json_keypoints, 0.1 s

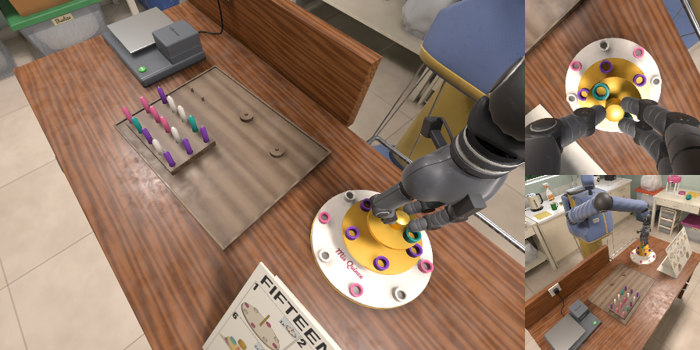R 614 163 178, 0 0 -100, -87 50 0, 17, tips 0 -20 176, 15 20 178, -15 19 177. Camera 898 179 594, -26 -43 -86, -85 52 0
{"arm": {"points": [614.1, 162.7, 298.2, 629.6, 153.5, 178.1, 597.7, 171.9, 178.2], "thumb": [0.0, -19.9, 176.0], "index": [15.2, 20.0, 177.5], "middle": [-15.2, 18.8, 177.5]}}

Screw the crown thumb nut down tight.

{"arm": {"points": [612.9, 161.0, 296.1, 619.1, 152.0, 176.0, 605.6, 169.7, 176.1], "thumb": [0.0, -15.3, 174.6], "index": [15.2, 18.0, 177.0], "middle": [-15.2, 14.7, 176.3]}}
